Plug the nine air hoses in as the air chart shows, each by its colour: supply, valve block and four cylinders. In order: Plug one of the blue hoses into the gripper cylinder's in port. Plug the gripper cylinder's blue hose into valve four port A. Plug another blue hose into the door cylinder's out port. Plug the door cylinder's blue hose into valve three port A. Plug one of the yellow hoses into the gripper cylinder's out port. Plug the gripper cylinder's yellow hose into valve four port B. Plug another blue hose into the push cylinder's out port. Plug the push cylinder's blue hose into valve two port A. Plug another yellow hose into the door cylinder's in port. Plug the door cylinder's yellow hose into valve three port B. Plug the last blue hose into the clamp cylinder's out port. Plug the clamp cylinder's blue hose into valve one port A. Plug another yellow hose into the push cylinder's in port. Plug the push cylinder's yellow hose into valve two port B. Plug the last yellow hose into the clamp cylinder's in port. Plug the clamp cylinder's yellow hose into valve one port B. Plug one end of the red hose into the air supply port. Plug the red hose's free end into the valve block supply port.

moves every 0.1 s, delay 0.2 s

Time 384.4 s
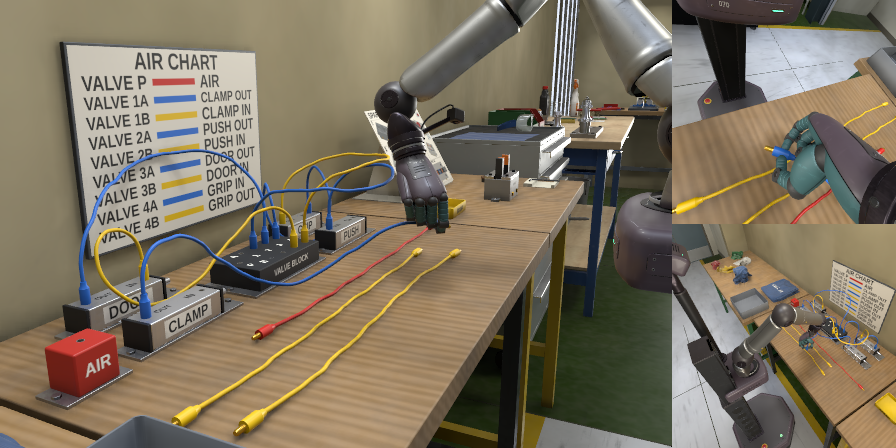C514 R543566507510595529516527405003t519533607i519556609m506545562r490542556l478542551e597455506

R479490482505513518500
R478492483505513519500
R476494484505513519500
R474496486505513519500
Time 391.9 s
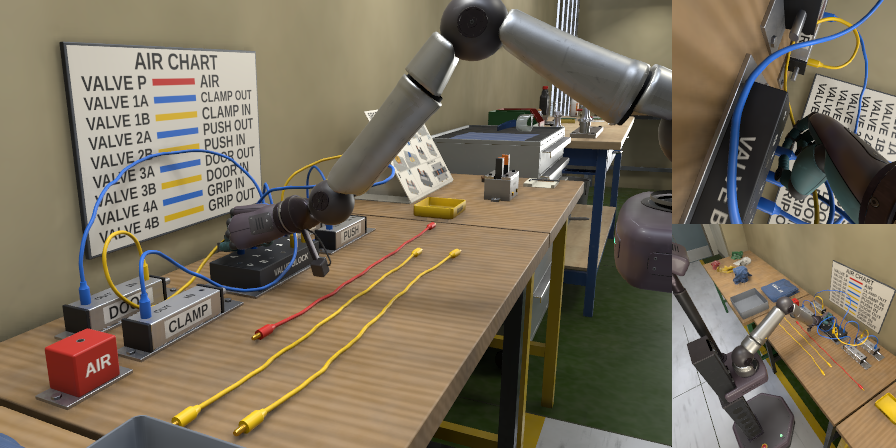C514 R454577520463545581409500458002t517535606i518558609m506545563r490543556l478542551e553483480

R501500501
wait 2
R501498501
R501496501
R501495501
hold
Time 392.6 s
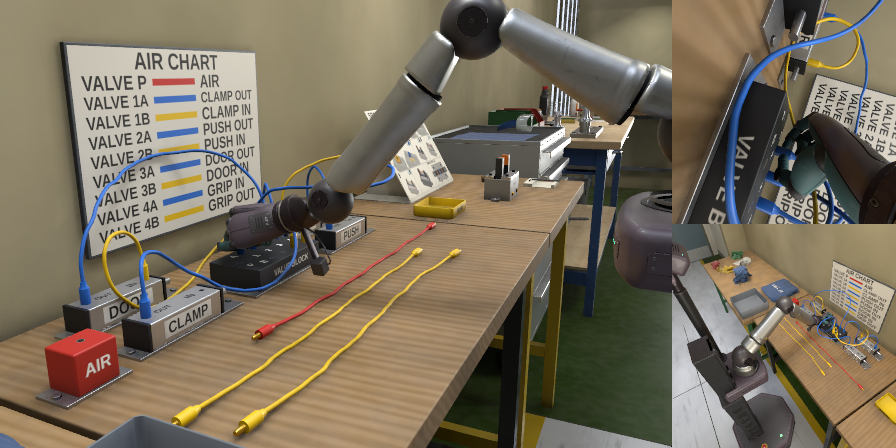C514 R454577520463546581409501458002t517535606i518558609m506545563r490543556l478542551e553482480

hold
R502499500500500500500
hold
hold
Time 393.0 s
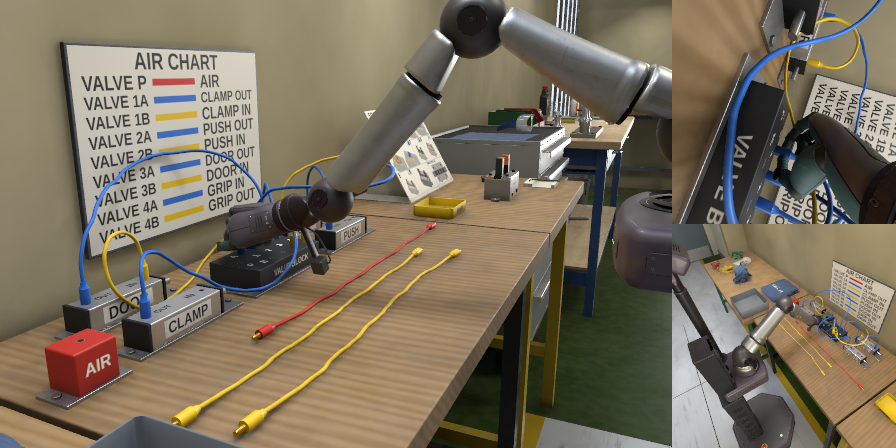C514 R454577521463546581409501458002t518535606i518557609m506545563r490543556l478542551e553482479

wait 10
Rt503524485i507473479l500500501
Rt501514492i503485489m500499504r500498502l501499503
Rt499499499i500502496m500500506r500498506l501497507
Rt499492500i499510498m500499509r500498508l500498504
Rt499490501i498511499m500499508
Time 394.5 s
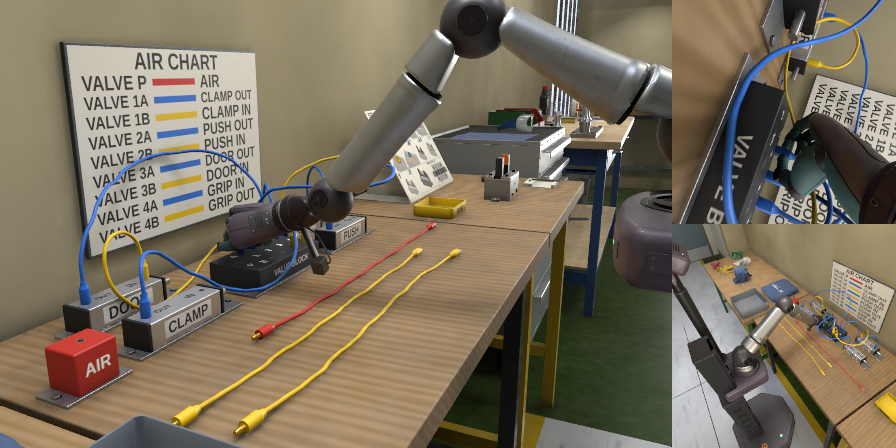C514 R454577520463546581409501458002t518534606i519558609m506545565r490541558l478541553e553482479

Rm500500502r500500504l500500502
R501499501t500498500i500502500m500500502l501500502
hold
Ri500499500l501500502
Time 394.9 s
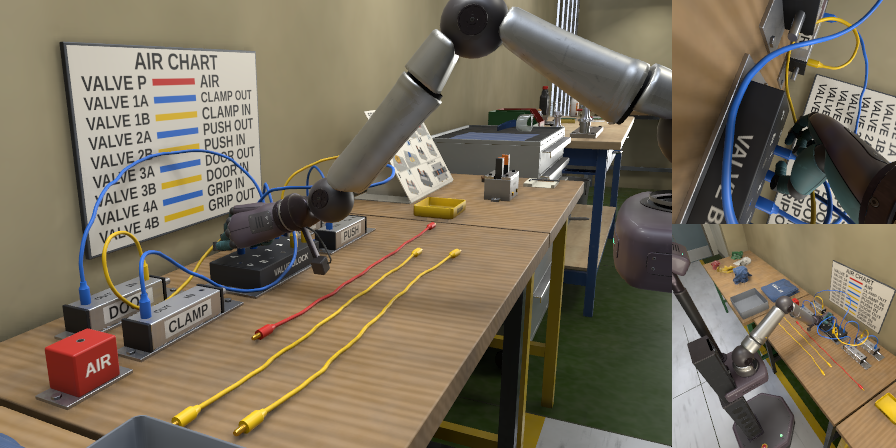C514 R455577520463546581409501458016t517525607i517569608m506544573r490540565l478539557e553482479

hold
R503496496
R508491486500500501500
R515484476500498499500
R522479469500494494500
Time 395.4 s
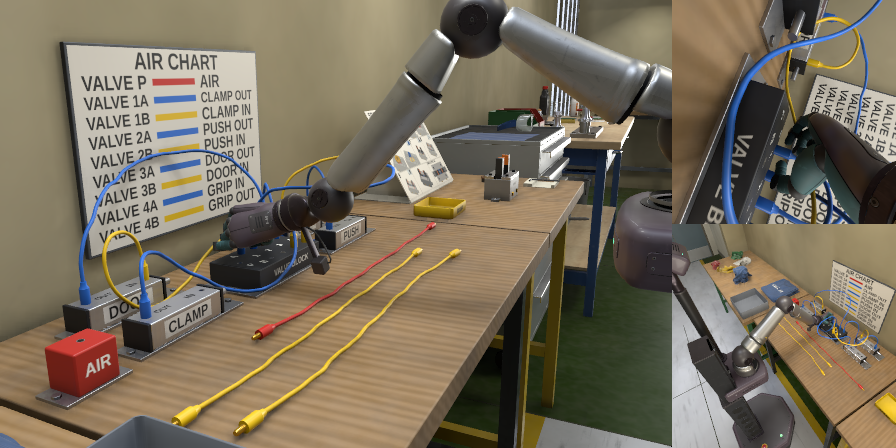C514 R455577520463546581409501458015t517526606i517568608m506544574r490540566l479539559e554481479

R528475468501490488500
R533474470501486484500
R537474475501485483500
R541475482501484482500
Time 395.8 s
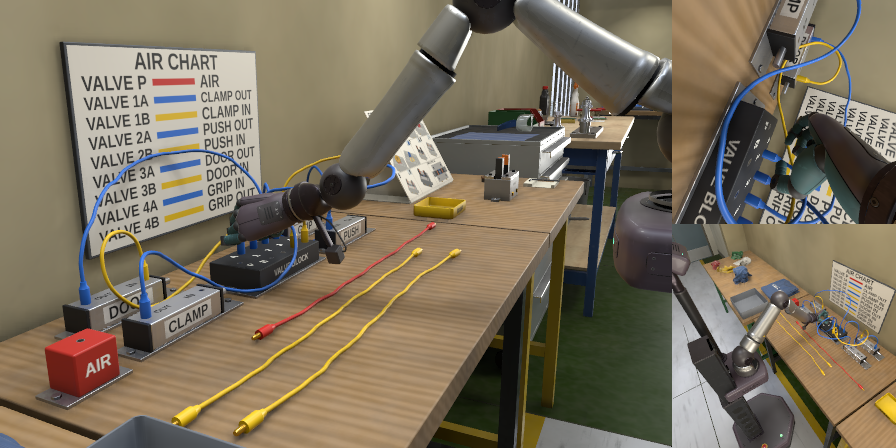C514 R461570510461548579412506452015t517526606i517568608m506544574r490540566l479539560e558471475

R543476487500485482500
R546477492500485482500
R547478495500485482500
R548478496501484482500
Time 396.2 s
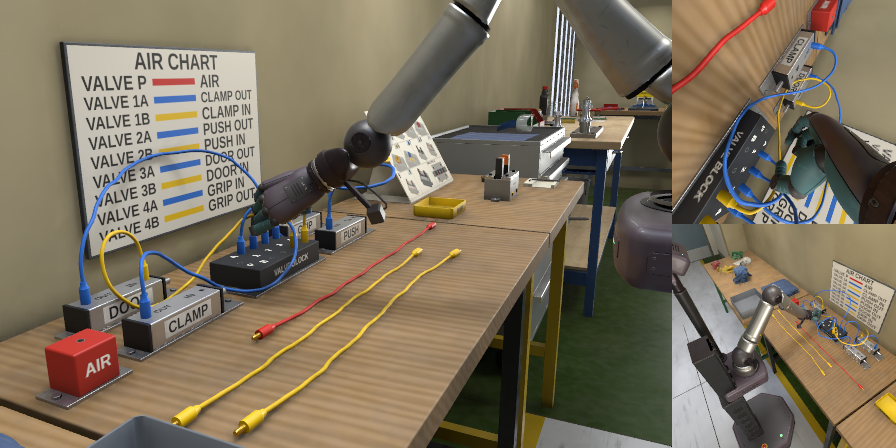C514 R474562502457555572426524437015t517526606i517568608m506544574r490540566l479539560e571457475

R547478497501484482500
R547479496501484481500e542482514
R547479496500484481500e539484508
R547479496500484482500e536485503
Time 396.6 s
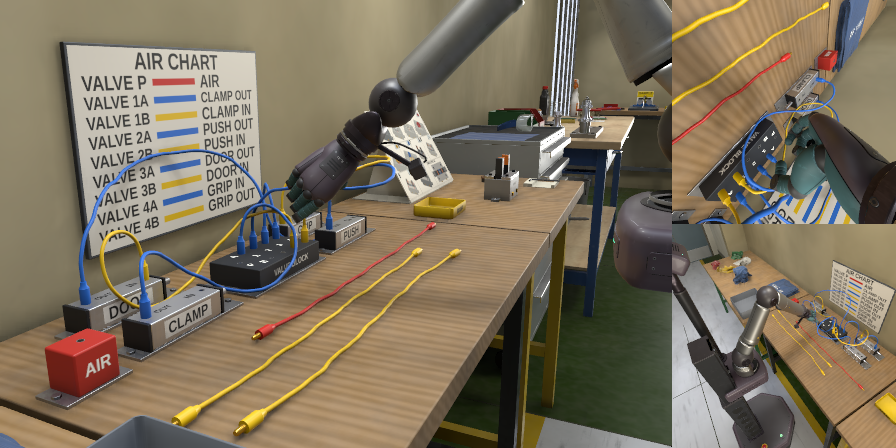C514 R490555499457564564446539425015t517526606i517568608m506544574r490540566l479539560e588447482

R547478496500485482500e533487499
R546478496501485482500
R546479497501485481500
R547480499501484481500
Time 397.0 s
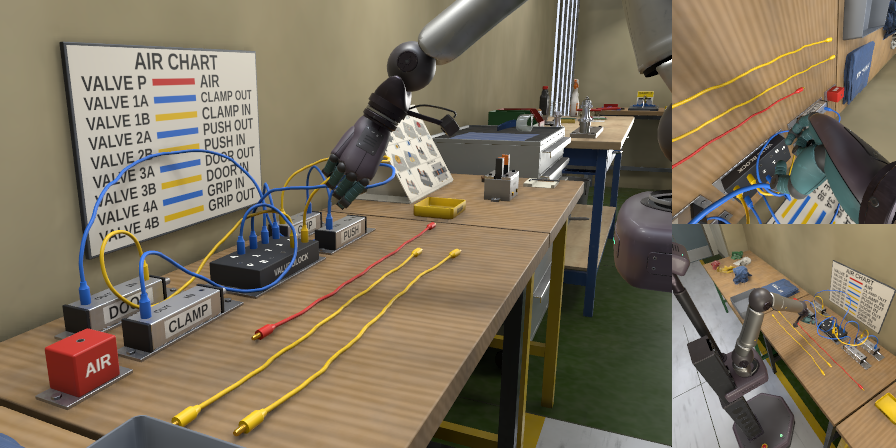C514 R506548497460572556471549417015t517526606i517568608m506544574r490540566l479539560e601441483

R547483505500484481500
R546488514500485482500
R542494523500485482500
R538500531501485482500
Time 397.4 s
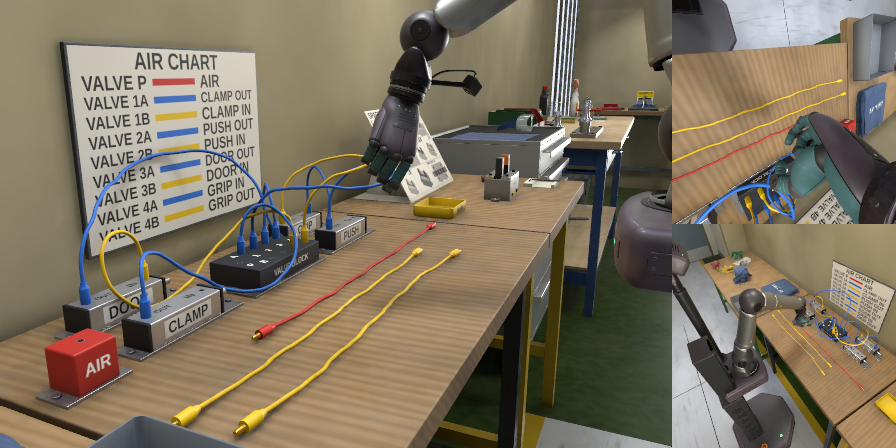C514 R525541497467580550502553415015t517526606i517568608m506544574r490540566l479539560e611437479

R535504536501485481500
R534506539501485481500
R533506540501485481500
R532507540501484482500
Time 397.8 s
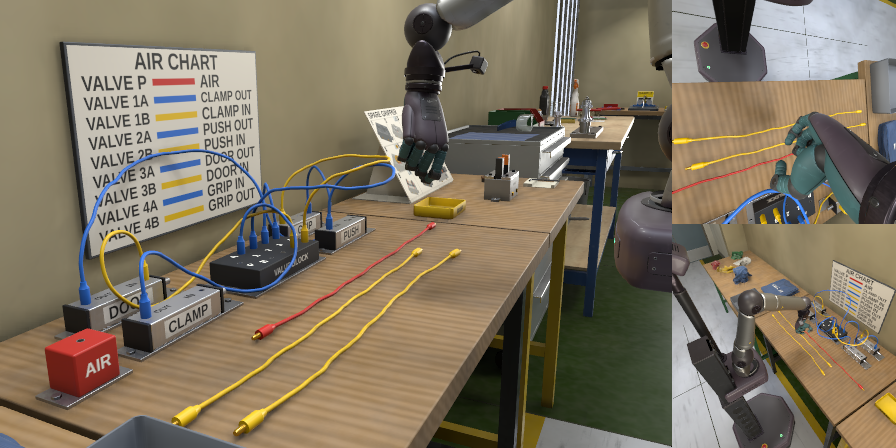C514 R537541505475585546526551418015t517526606i517568608m506544574r490540566l479539560e612438482

R531509539501484482500
R530512538501485482500
R526519537501485482500
R519527534501485482500
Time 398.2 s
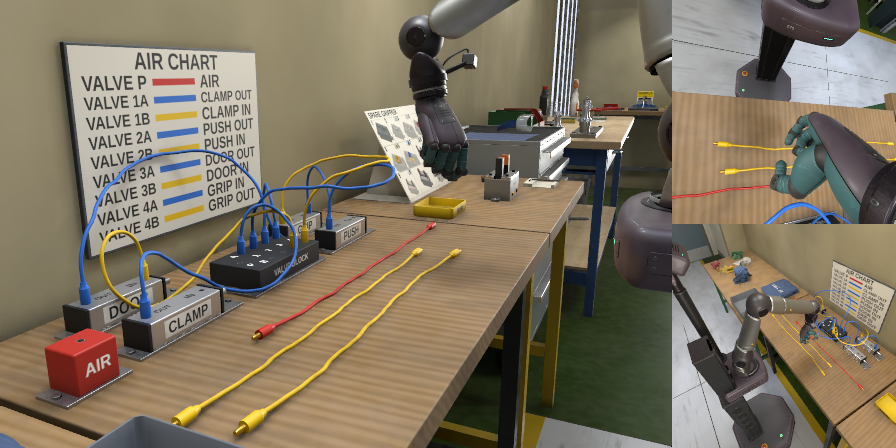C514 R548544519485589542552543426015t517526606i517568608m506544574r490540566l479539560e608441489

R512535530501484482500
R506541525502484482500
R502544521502484482500
R500546519502484482500
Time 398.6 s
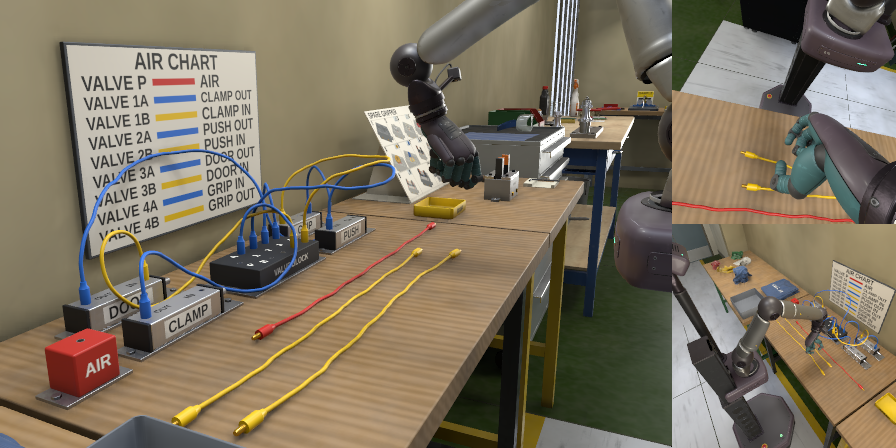C514 R556552531497591541573530438015t517526606i517568608m506544574r490540566l479539560e601448498

R499545517501485483500
R499542516501486485500
R499535514501488487500
R499526510501491490500
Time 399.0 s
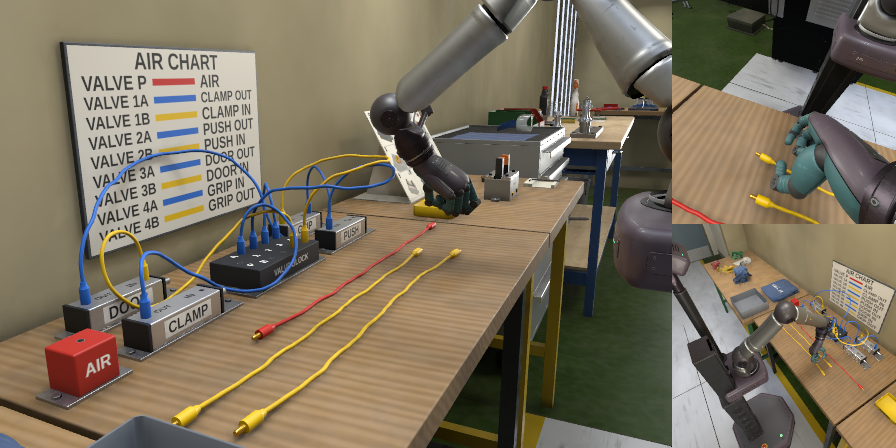C514 R557568539509590543588513454015t517526606i517568608m506544574r490540566l479539560e587461506

R500517506501494494500
R501508503501497497500
R501503501
hold
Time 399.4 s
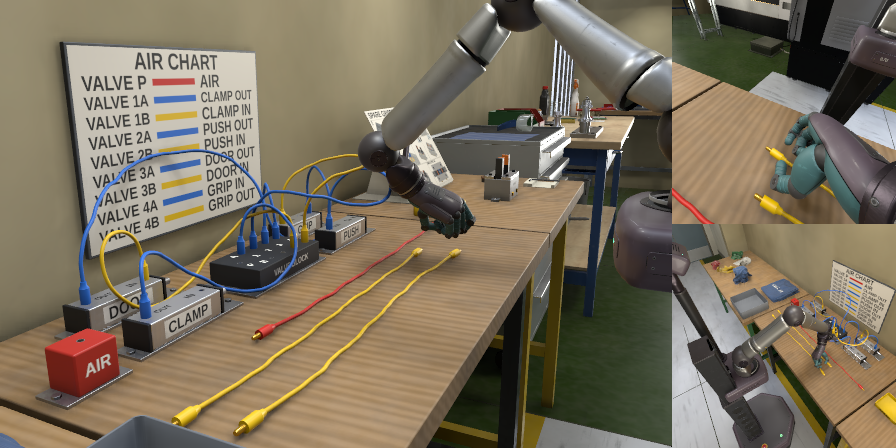C514 R556579543516588545594501465015t517526606i517568608m506544574r490540566l479539560e578471509

hold
hold
R503503500500504500500
R505507501500508500500
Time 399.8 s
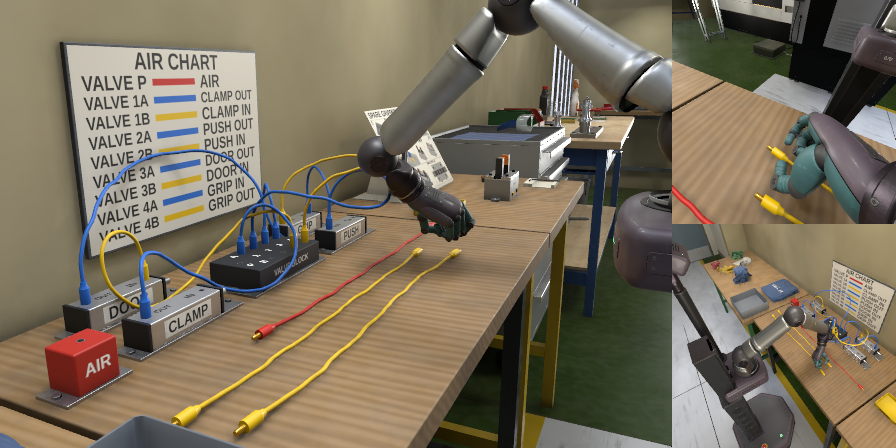C514 R556580543516587546594500466015t517526606i517568608m506544574r490540566l479539560e578472509

R508512502500513500500
R509514502500516500500
R509516501500517500500
R508517501500515500500
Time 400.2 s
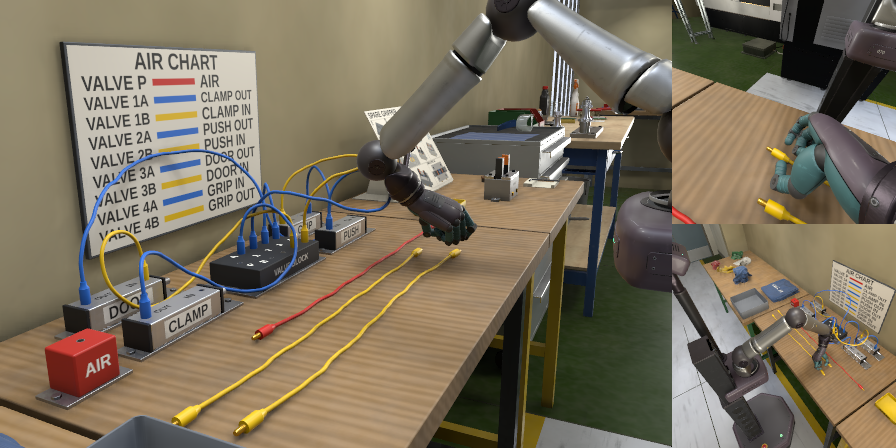C514 R558583544521587544590500457015t517526606i517568608m506544574r490540566l479539560e577474510

R505517501500510501500
R504516501
R502513500
R502510499
